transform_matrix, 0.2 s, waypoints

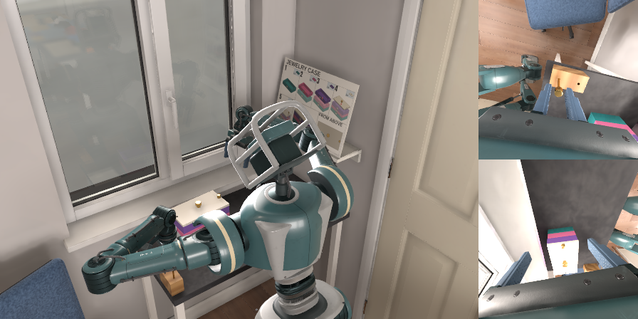R 574 -185 264, -5 27 -96, -98 -18 0, 110. L 299 267 137, 0 0 -100, 100 2 0, 28. Base. Camera -782 658 1240, 72 -46 -52, -55 -84 -2
right matrix: 0.169 -0.984 -0.050 0.574 -0.948 -0.177 0.266 -0.185 -0.271 0.002 -0.963 0.264; gripper: 0.110
left matrix: -0.023 1.000 -0.003 0.299 1.000 0.023 -0.002 0.267 -0.002 -0.003 -1.000 0.137; gripper: 0.028
base: 0.000 0.000 0.000

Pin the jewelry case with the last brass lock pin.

left matrix: -0.023 1.000 -0.003 0.299 1.000 0.023 -0.003 0.266 -0.003 -0.003 -1.000 0.131
